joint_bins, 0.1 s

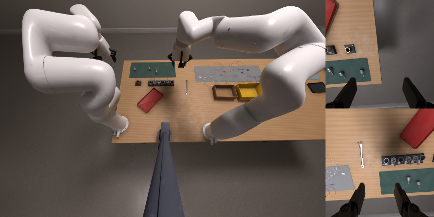R joints 30 2 5 116 0 62 -146, 452 -59 220, 0 0 -100, -2 100 0, 61. L joints -73 -26 53 131 22 67 148, 443 419 230, 0 0 -100, 0 100 0, 89. Camera -103 4 783, 37 3 -93, 8 -100 0

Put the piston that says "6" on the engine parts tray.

132 139 132 121 126 126 135 74 128 128 128 128 128 128 128 255
